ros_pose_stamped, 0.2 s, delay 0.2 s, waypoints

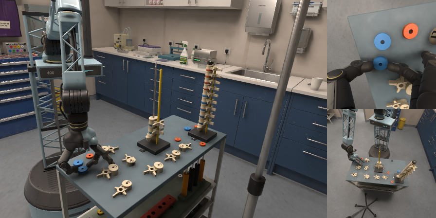R 768 -23 15, 0 1 -100, -14 99 1, 30, tips 0 -30 158, 30 105 171, 0 23 160, -30 106 171. Camera 1521 -140 557, -79 49 -36, 50 86 6
pose: {position: {x: 0.7676, y: -0.0232, z: 0.0149}, orientation: {x: -0.073, y: 0.997, z: 0.005, w: 0.000}}
gripper: {position: 0.0301}
thumb: {thumb_x: 0.0000, thumb_y: -0.0302, thumb_z: 0.1579}
index: {index_x: 0.0303, index_y: 0.1050, index_z: 0.1712}
middle: {middle_x: 0.0000, middle_y: 0.0232, middle_z: 0.1603}
ring: {ring_x: -0.0303, ring_y: 0.1057, ring_z: 0.1708}

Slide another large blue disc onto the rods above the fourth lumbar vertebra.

pose: {position: {x: 0.7676, y: -0.0232, z: 0.0449}, orientation: {x: -0.073, y: 0.997, z: 0.002, w: -0.003}}
gripper: {position: 0.0155}
thumb: {thumb_x: 0.0000, thumb_y: -0.0277, thumb_z: 0.1568}
index: {index_x: 0.0303, index_y: 0.1009, index_z: 0.1737}
middle: {middle_x: 0.0000, middle_y: 0.0193, middle_z: 0.1579}
ring: {ring_x: -0.0303, ring_y: 0.1007, ring_z: 0.1732}
